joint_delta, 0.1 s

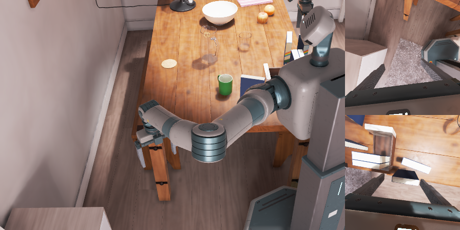R joints 113 51 -116 80 -71 87 -38, 681 -437 1000, -8 4 -100, 88 -46 -9, 128. L joints 61 131 -73 123 104 -72 -6, 215 643 989, 2 -1 -100, 2 -100 1, 128. Torso joints 677. Base. Camera -807 932 2169, 70 -25 -67, -42 -91 -9

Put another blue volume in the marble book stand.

R502502500500499500501500 L501501500500501499499500 B492472509
